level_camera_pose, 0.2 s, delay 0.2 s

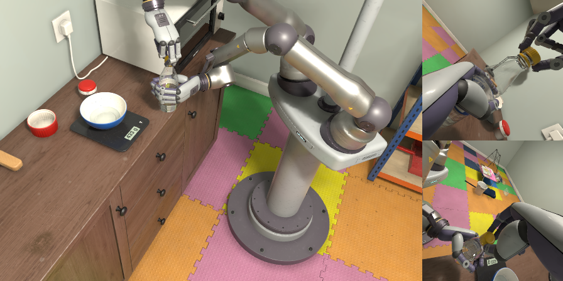R -66 745 987, -1 100 0, 51 0 -86, 21, tips 17 31 136, 24 71 138, 5 65 138, -11 28 71. L -110 858 1006, -99 -5 17, 17 -6 98, 5, tips 16 -41 133, 24 -67 135, 5 -58 134, -13 -66 133. Camera 997, 7 75 66, 100 -9 0
R483686497499600500551500414021t500500500i500500500m500500500r500500500 L473715501401495517517494598005t500500500i500500500m500500500r500500500

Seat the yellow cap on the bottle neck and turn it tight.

R483687497500600500532500405005t502527490i498479493m500490496 L473715502401496517517494598000t504480493i499511497r500501500
